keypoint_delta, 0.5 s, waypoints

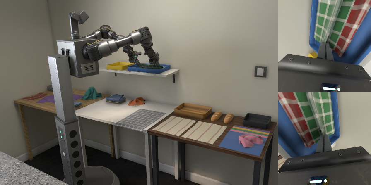R 150 421 2271, 40 72 57, 41 -70 59, 2. L -32 421 2398, 40 72 57, -41 70 -59, 3. Base. Camera 1645, -2 29 96, 100 6 0

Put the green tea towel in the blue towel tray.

R491516487502495504498501498 L490516487499502499503496504 B500500500
